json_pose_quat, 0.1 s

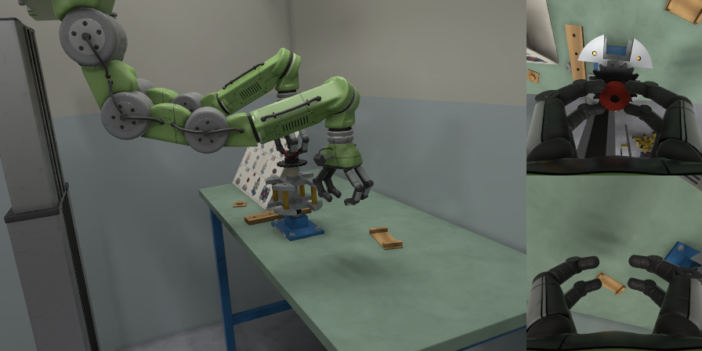R 585 -323 152, 1 1 -100, -41 91 0, 36, tips 18 -26 130, 18 26 130, -18 27 131, -18 -26 131. L 562 -75 231, 1 -1 -100, 6 -100 1, 24, tips 18 21 130, 18 -19 130, -18 -20 131, -18 22 131. Base. Camera 96 -1195 485, 31 92 -25, 94 -34 -8
{"right": {"position": [0.585, -0.323, 0.152], "rotation": [0.004, -0.212, 0.977, 0.003], "gripper": 0.036, "thumb": [0.018, -0.026, 0.130], "index": [0.018, 0.026, 0.130], "middle": [-0.018, 0.027, 0.131], "ring": [-0.018, -0.026, 0.131]}, "left": {"position": [0.562, -0.075, 0.231], "rotation": [0.003, 1.000, 0.029, 0.002], "gripper": 0.024, "thumb": [0.018, 0.021, 0.130], "index": [0.018, -0.019, 0.130], "middle": [-0.018, -0.020, 0.131], "ring": [-0.018, 0.022, 0.131]}, "base": [0.000, 0.000, 0.000]}

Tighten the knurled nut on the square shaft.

{"right": {"position": [0.584, -0.323, 0.152], "thumb": [0.018, -0.026, 0.131]}, "left": {"position": [0.562, -0.075, 0.232], "rotation": [0.003, 0.999, 0.038, 0.003], "gripper": 0.026, "thumb": [0.018, 0.022, 0.130], "index": [0.018, -0.020, 0.130], "middle": [-0.018, -0.022, 0.131], "ring": [-0.018, 0.023, 0.131]}}
